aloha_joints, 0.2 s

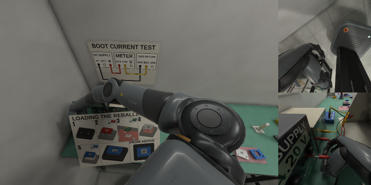R joints 81 12 -120 42 -87 87 26, 571 -152 796, 46 -40 -80, -79 -59 -16, 0, tips 17 34 107, 25 56 109, 6 44 65, -13 42 58. L joints -40 36 -20 125 40 -100 81, 102 225 724, -66 -65 -39, 0 -52 85, 29, tips 17 -15 108, 27 -77 109, 6 -44 75, -13 -40 67. Torso joints 688. Base. Head -43 45. Camera 110 -55 1447, 52 -49 -70, -68 -73 0
[-0.690, 0.622, -0.343, 2.175, 0.702, -1.737, 1.407, 0.30, 0.017, -0.015, 0.108, 0.027, -0.077, 0.109, 0.006, -0.044, 0.075, -0.013, -0.040, 0.067, 1.409, 0.209, -2.087, 0.732, -1.511, 1.526, 0.462, 0.00, 0.017, 0.034, 0.107, 0.025, 0.056, 0.109, 0.006, 0.044, 0.065, -0.013, 0.042, 0.058, 0.688, 0.000, 0.000, 0.000, -0.749, 0.777]

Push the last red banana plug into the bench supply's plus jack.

[-0.689, 0.622, -0.344, 2.175, 0.702, -1.737, 1.408, 0.30, 0.017, -0.015, 0.109, 0.027, -0.077, 0.109, 0.006, -0.044, 0.075, -0.013, -0.040, 0.067, 1.409, 0.225, -2.071, 0.733, -1.497, 1.520, 0.478, 0.00, 0.019, 0.041, 0.104, 0.025, 0.049, 0.105, 0.006, 0.045, 0.064, -0.013, 0.043, 0.057, 0.689, 0.000, 0.000, 0.000, -0.747, 0.777]
